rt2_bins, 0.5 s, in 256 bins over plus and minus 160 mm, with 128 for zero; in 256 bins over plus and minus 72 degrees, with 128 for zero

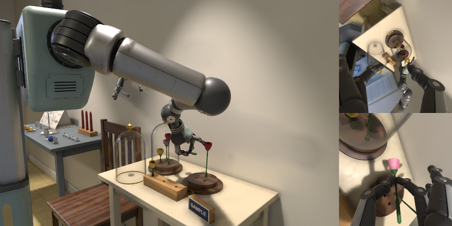R 560 -38 125, 54 22 -81, 84 -14 52, 0, tips 0 -9 144, 23 78 145, 0 7 146, -23 79 145. L 468 297 378, 17 -47 -87, 87 -34 35, 55, tips 0 37 145, 23 -103 129, 0 -35 146, -23 -102 129. Base. Camera -100 -867 465, 55 82 -15, 83 -56 -1

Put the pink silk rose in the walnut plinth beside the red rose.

0 121 121 171 145 123 125 255 128 128 128 128 128 128 128 128 128 128 128 128 130 93 151 126 135 146 144 128 128 128 128 128 128 128 128 128 128 128 128 128 128 128
